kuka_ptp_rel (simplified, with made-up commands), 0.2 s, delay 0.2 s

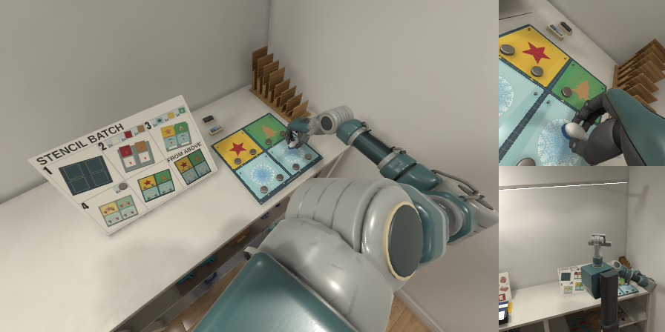R joints -49 44 46 104 65 -48 -10, 293 -547 69, 1 -1 -100, 98 -21 1, 14, tips 15 29 124, 25 59 126, 6 57 125, -10 43 56, -22 42 51. Torso joints 764. Base. Head -49 57. Camera 95 -59 672, 36 -41 -84, -76 -66 0

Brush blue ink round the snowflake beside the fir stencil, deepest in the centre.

PTP_REL {A1 0.04, A2 0.28, A3 -0.14, A4 -0.10, A5 -0.13, A6 -0.44, A7 0.24}
GRIP(0.0)
SET_thumb({thumb_x 0.0, thumb_y -1.0, thumb_z 0.0})
